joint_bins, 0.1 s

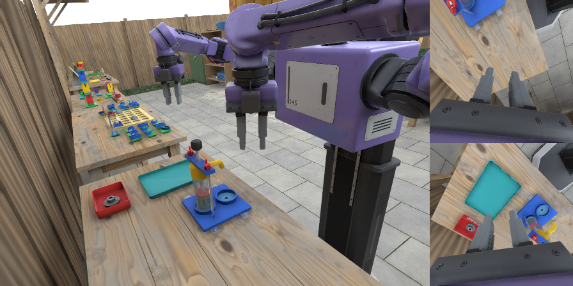R joints 127 69 71 110 -29 -125 26, 449 -320 318, 0 0 -100, -84 54 0, 30. L joints 134 46 68 122 89 101 -85, 386 133 310, 1 -1 -100, -85 52 -1, 30. Torso joints 713. Base. Camera 616 547 525, -30 -86 -41, -92 37 -10

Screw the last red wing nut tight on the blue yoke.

128 128 128 128 128 128 128 81 129 129 128 128 128 129 127 81 128 128 128 128
